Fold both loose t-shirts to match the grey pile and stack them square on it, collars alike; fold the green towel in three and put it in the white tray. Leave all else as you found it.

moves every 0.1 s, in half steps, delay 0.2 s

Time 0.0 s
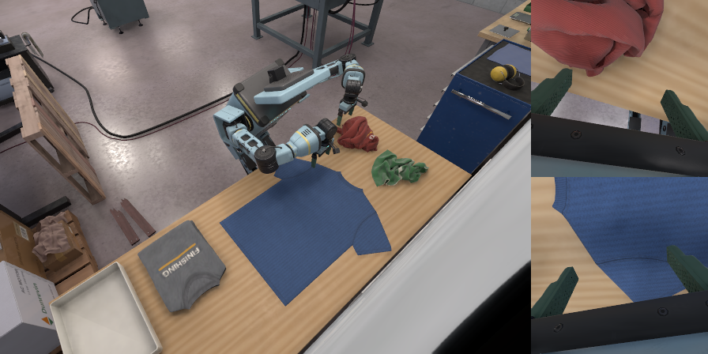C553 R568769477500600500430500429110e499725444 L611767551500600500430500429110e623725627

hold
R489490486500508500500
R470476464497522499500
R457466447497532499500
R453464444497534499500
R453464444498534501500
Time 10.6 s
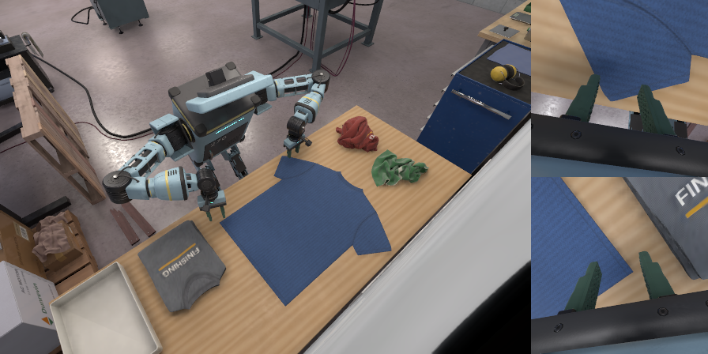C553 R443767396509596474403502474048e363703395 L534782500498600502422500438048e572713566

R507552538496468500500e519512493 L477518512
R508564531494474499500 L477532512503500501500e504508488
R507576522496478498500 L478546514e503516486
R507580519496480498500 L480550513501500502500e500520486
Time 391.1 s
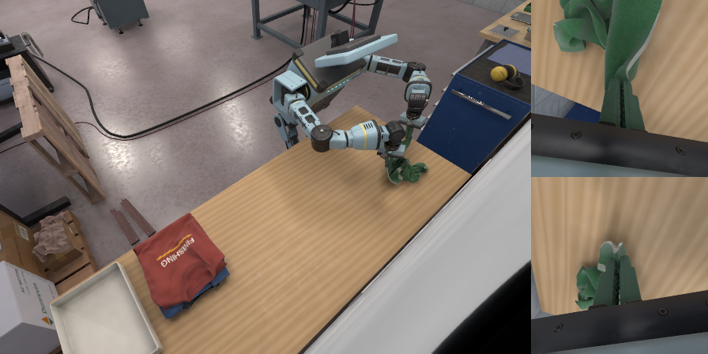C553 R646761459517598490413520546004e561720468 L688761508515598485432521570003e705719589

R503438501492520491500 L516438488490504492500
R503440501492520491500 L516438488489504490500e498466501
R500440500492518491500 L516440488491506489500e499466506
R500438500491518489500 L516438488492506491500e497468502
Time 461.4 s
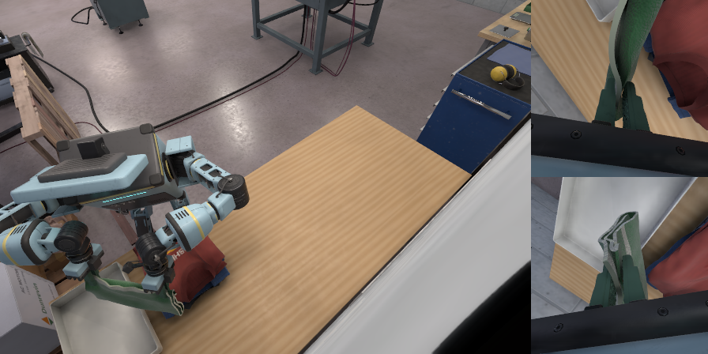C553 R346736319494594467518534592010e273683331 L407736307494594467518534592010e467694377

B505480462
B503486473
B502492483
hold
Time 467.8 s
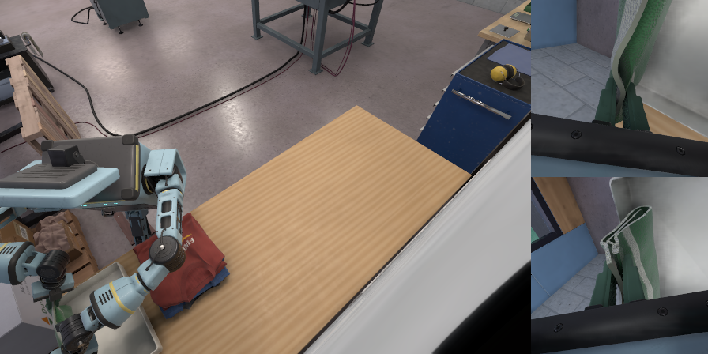C553 R302763308462584461569554548009e250692334 L340763259462583460569555548010e416717336

R521526518497502502500 L520526516497502502500
R522526517 L521526518
R521526518499500503500e537512491 L521526518498500504500
R521528518498500504500e537512491 L521528518
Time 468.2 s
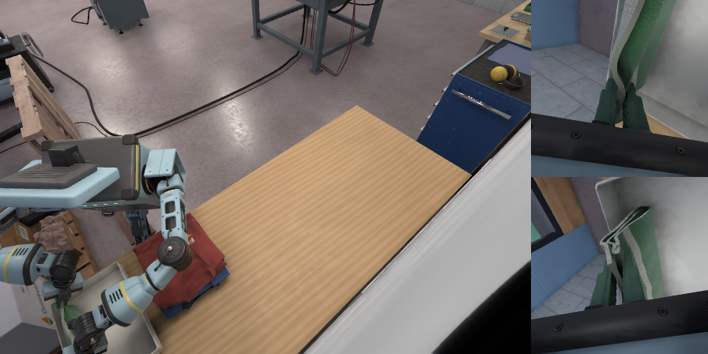C553 R305769310460582459568556547009e256696332 L343769262460582459568557547010e422721337

R521526518e535512492 L522526517497502502500e532508513
R521526518497500502500 L522528517497502502500
R521524518 L520524516
R521528518499500503500 L521530518499500503500
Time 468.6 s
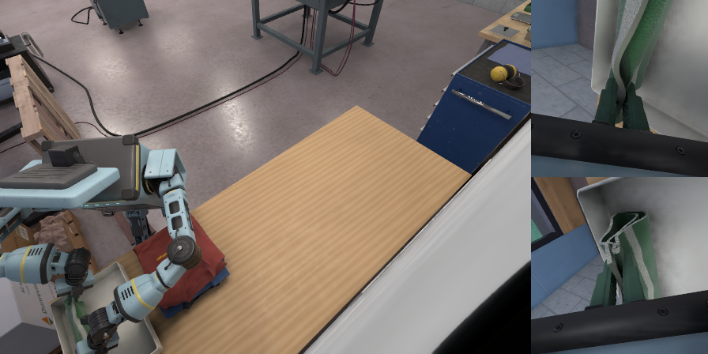C553 R309775314458581459567558547009e263699330 L348775265459581458567558546010e428723340

R520526516499502503500 L521524515498500504500
R520524516498502504500 L520524516
R521522518 L520522516497500502500
R521522518497500502500 L520522516
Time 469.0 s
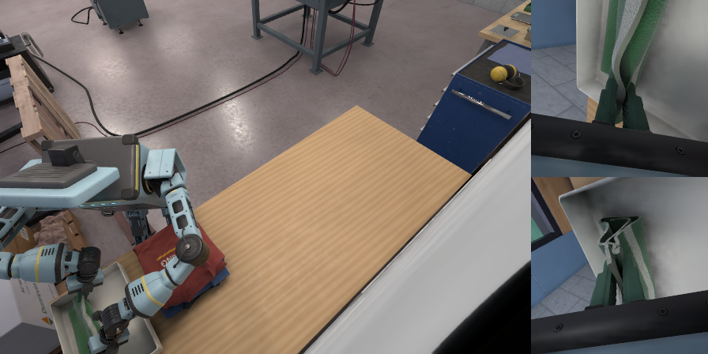C553 R314781317457580458566559546009e270703328 L352781269457579457566560545010e434726342

R520522516 L520522516
R520522516 L520522516498502504500
R520520516498500501500 L520522516
R520522516498500504500 L521522515
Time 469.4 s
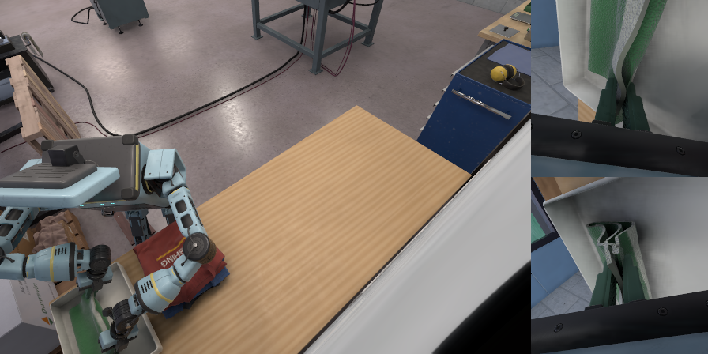C553 R318786321456579457565561545009e277707327 L357786272456578456565561545010e439729345

R520522516 L520522516498500501500
R518522517 L520524516497500502500
R518522517498500501500 L518524517498500504500
R518522517497500502500 L519522514e517504513
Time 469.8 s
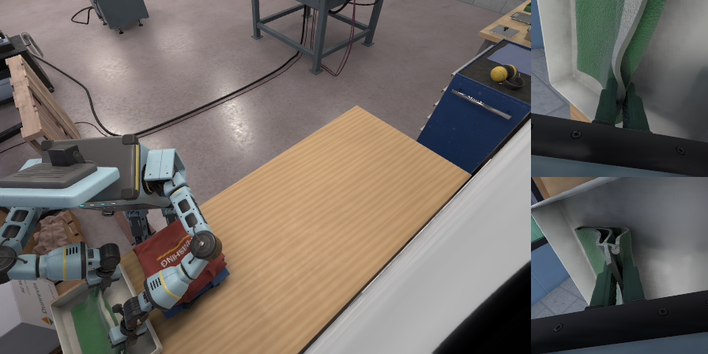C553 R323791324455578456564563544009e283711328 L361790276455577456565563544010e444731349

R512514511 L513512509498500501500
L504502502
hold
hold
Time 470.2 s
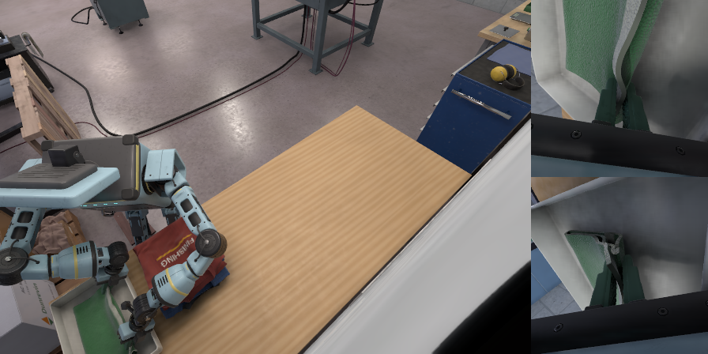C553 R326795327454577455564564544009e289715328 L365795278454576455564564543010e447733351

hold
R504494502499500503537 L504496502498500501537
R507490503 L506492506500500500500
R508490505 L506490506
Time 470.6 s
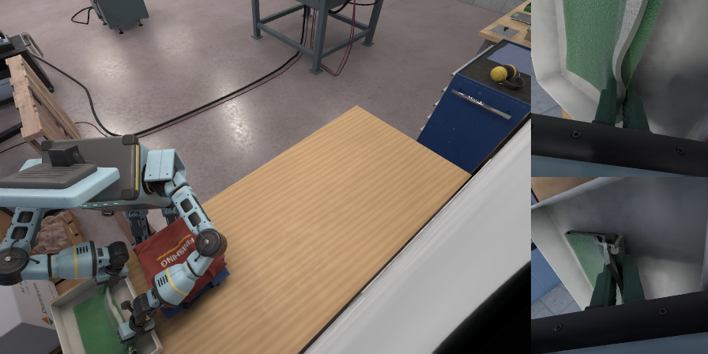C553 R326795327454577455564563544009e289715328 L365795278454576455564564543010e447733351

R508490505 L506490506
R508490505 L507490507501500502500
R508488505 L509490506
R508488505e509482504 L508490505
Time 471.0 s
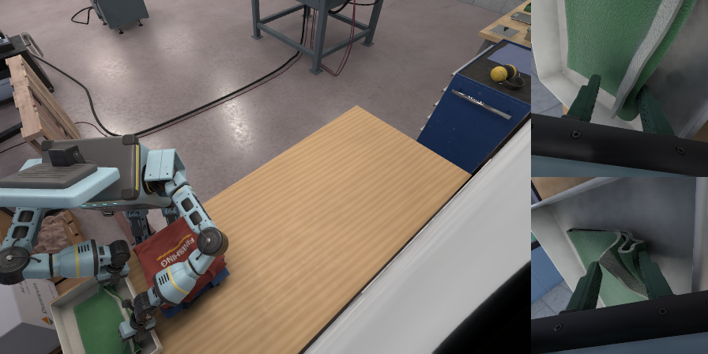C553 R328793328453576455563564543046e290714329 L366793280454576455564564543047e449732352

R507490507e516474506 L506488506
R507490507e516476506 L506488506
R507490507e513478506 L508488505
R508488505e513484506 L509488506
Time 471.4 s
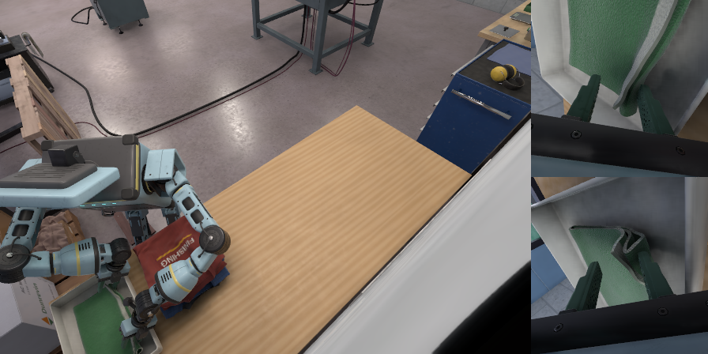C553 R329790329454576455563564543046e293711329 L367791281453576455563564543047e451730354

R509486506 L507486507
R509488506 L507488507
R509486506 L509486506
R509486506 L509488506
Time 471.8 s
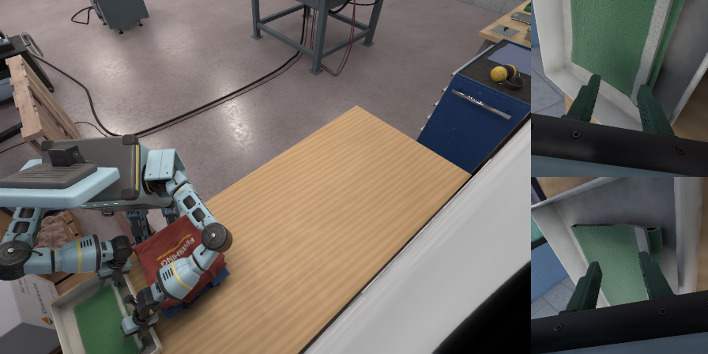C553 R331788331453576455563564543046e295707330 L369788282453576455563564543047e453729355

R507486507 L509486506
R507488507 L509486506
R510486508 L510486508
R511486507 L510486508
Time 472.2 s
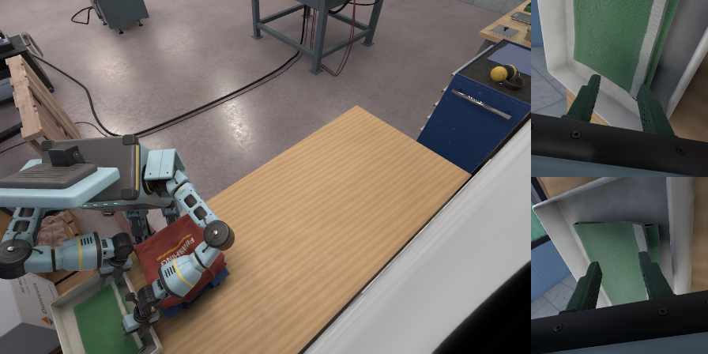C553 R333785332453576455563564543046e296706331 L371785284453576455563564543047e455728357

R510486508 L510486508
R510486508 L510486508
R509486506 L509486506
R505490504 L505492504
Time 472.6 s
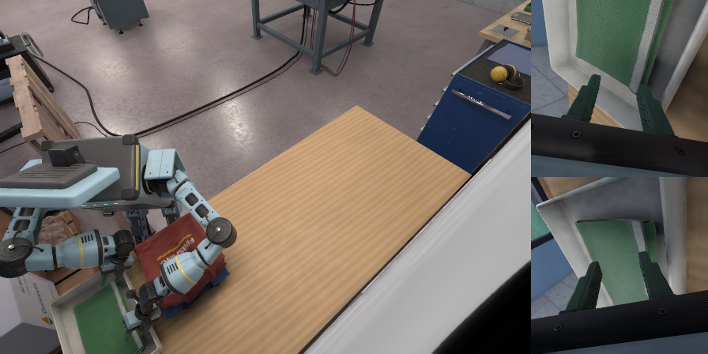C553 R335782334453576455563564543046e298705332 L373782285453576455563564543047e457726359

hold
L500500500
hold
R502496499502500499500 L499494498501500497500
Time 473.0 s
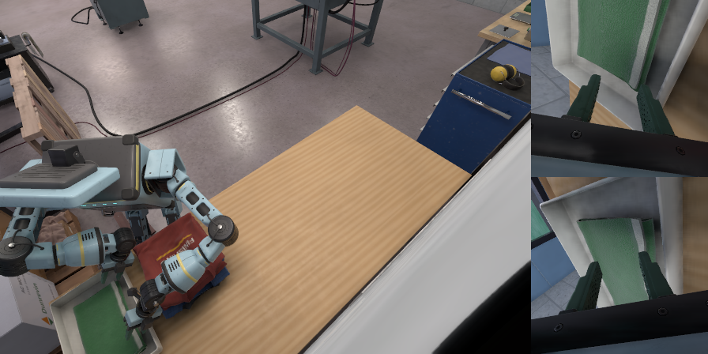C553 R336780334453576455563564543046e299704332 L374780286453576455563564543047e459725360

R502470492507500493500e481458503 L500466493505498490500e498496497
R503444486512500485500e459434502 L499434484508498483500e477450474
R504430483514498481500e441442500 L498420482510498479500
R504428483516498480500 L499414479512496478500
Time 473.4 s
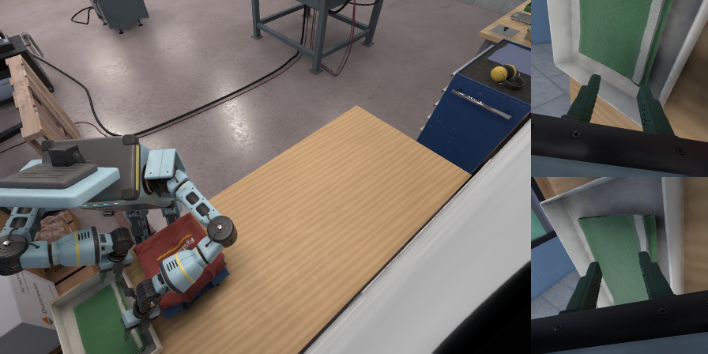C553 R337775333456579457565561545046e297700332 L375775285457579456566560545047e458725359

R505428482516498480500 L501420483514496477500
R507426481516498480500 L500414481512498478500
R505428482516498480500 L501418483512496478500e450438473
R505428482514498481500e469488503 L500418481512496478500e445436476
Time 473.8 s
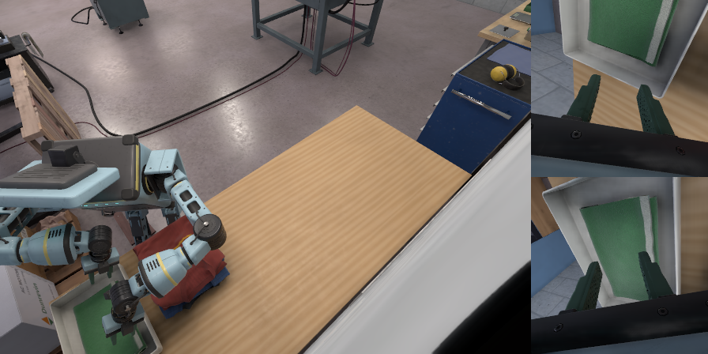C553 R338760330469589466572545552046e284691332 L374757281472589463574544551047e450711352

R506426484514498481500e457480506 L500416481512496478500
R506434484514498481500 L499422484510498479500
R504458491510500489500 L501450490506498487500
R501484497 L501482497
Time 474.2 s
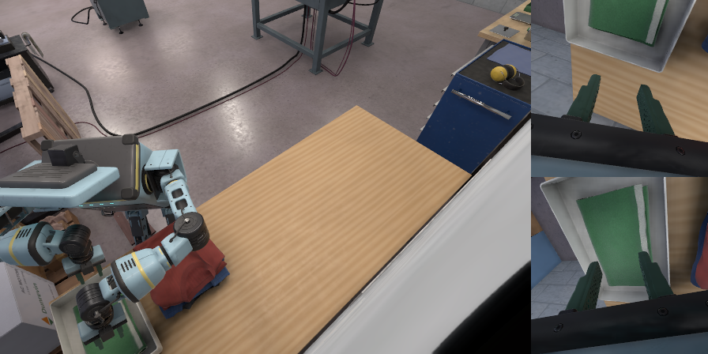C553 R339744326483596476577528558046e273686333 L374740277488595470578528556047e439698347

R502500499500500500500
hold
R500500500
hold
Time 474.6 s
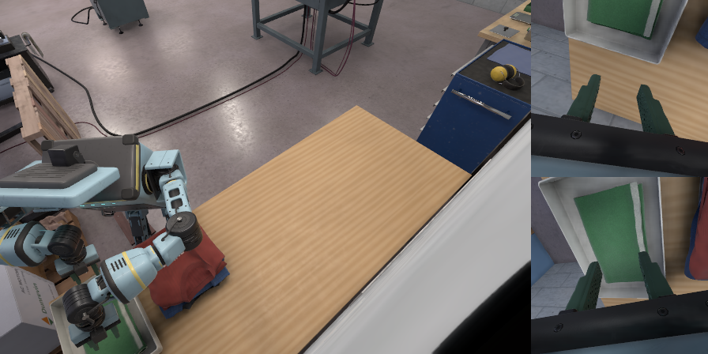C553 R339741325486597479578524558046e270685334 L375735277492596472579524557047e434695346

hold
R501500502
hold
hold
hold
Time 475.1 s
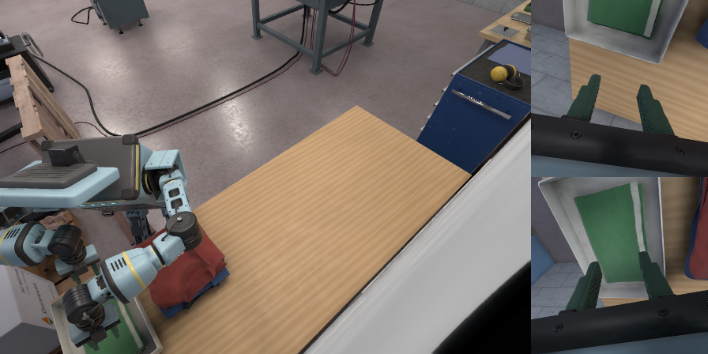C553 R339741325486597479578524558046e270685334 L374735277492596472579524557047e434695346

R502494506502500499540 L530486526503500498540
R504486514502500496540 L562472553506500494540
R507482519504500495540 L577464565507498493540e563482548
R506482520504498495540 L575466566507498493540e556480547
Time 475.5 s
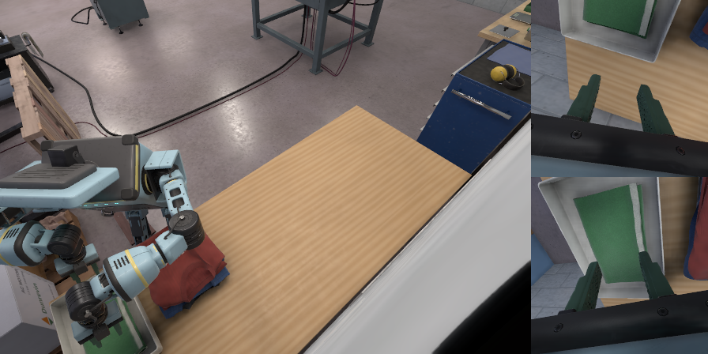C553 R339740326487597479578523559054e270685334 L379734280493596473579522557047e436694347

R503484517504498495534 L574466564507498493540e555484550
R503484517504500495500 L574466564507500493540e554490551
R506484517504500495500 L574466564508500495540e549492552
R506484517504500495500 L575468566510498494500e545492552
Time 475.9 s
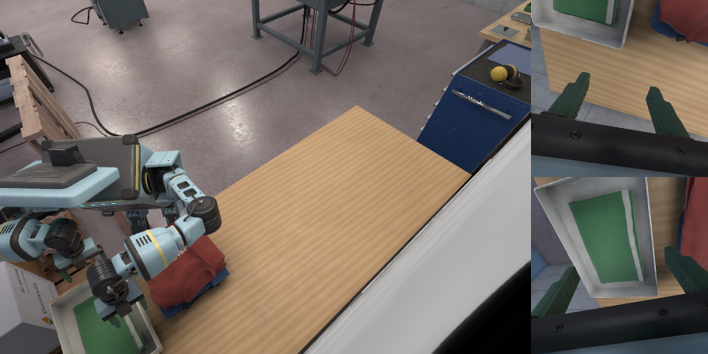C553 R341736330491598482578518560110e269684334 L395726294498597477579516559078e449691357

R505482516504500495500 L575466566509498492500
R503484517 L574466564507498493500
R505484518504498495500 L577466565507498493500
R506484517504498495500 L575466566510498494500
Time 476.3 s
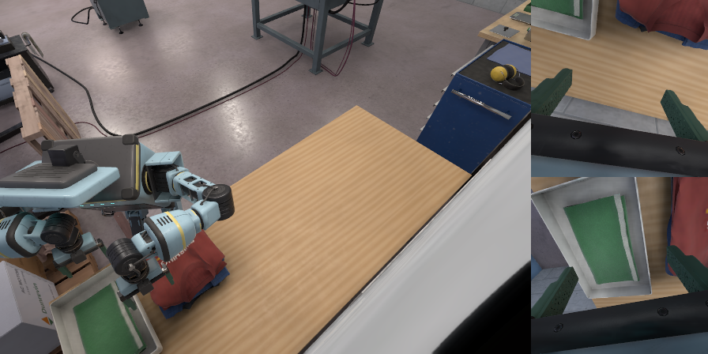C553 R342732334494599485579514560110e269683335 L411719307503598482579509561110e459689369

R505484516504500495500 L575466566510498494500
R505486516504500495500 L568468559507500493500e527502549
R504490510 L542480537
hold
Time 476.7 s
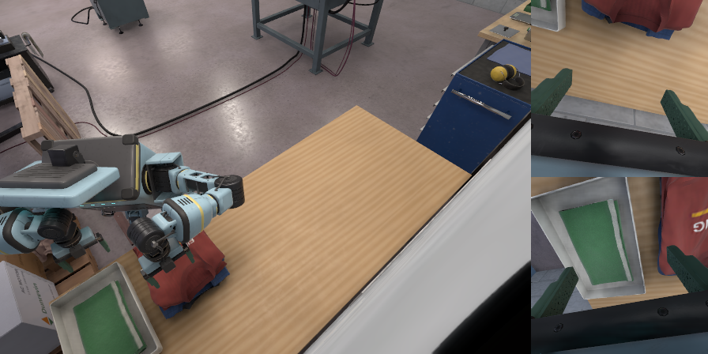C553 R343729337498599487579510561110e268681335 L427712321507599488579502562110e468691380

hold
L499502498
hold
hold
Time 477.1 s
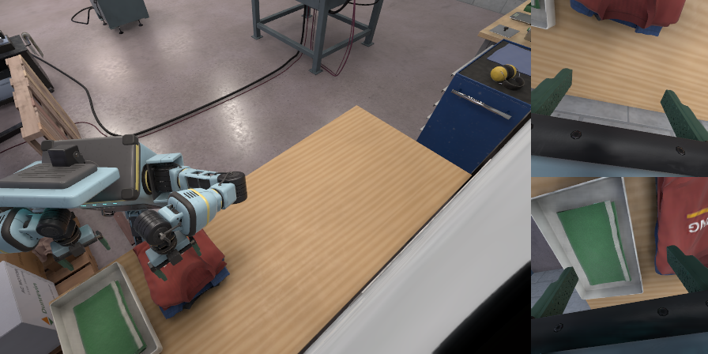C553 R343728338499599488579508561110e268681336 L431710324509599489579500562110e470691384

hold
R501502502
hold
hold
hold
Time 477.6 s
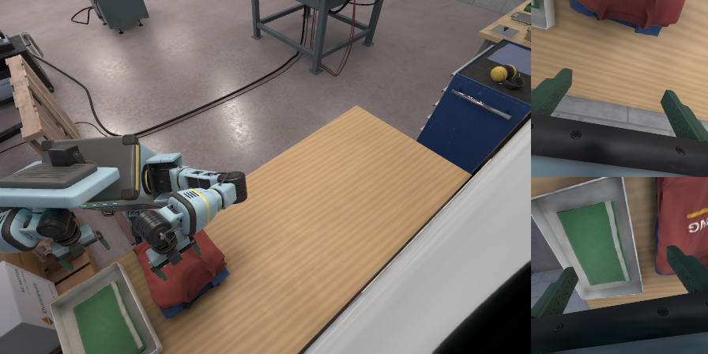C553 R344728338499599488579508561110e268681336 L431710324509599489579500562110e470691384

hold
hold
hold
hold
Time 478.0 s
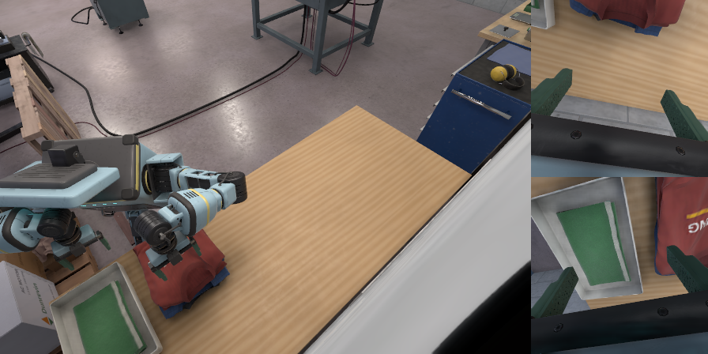C553 R344728338499599488579508561110e268681336 L431710324509599489579500562110e470691384

hold
hold
hold
hold
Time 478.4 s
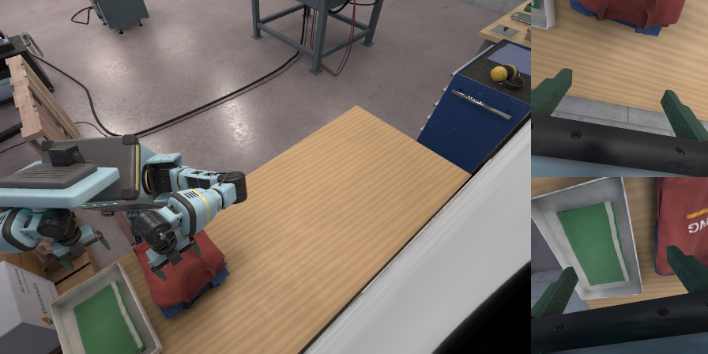C553 R344728338499599488579508561110e268681336 L431710324509599489579500562110e470691384

done
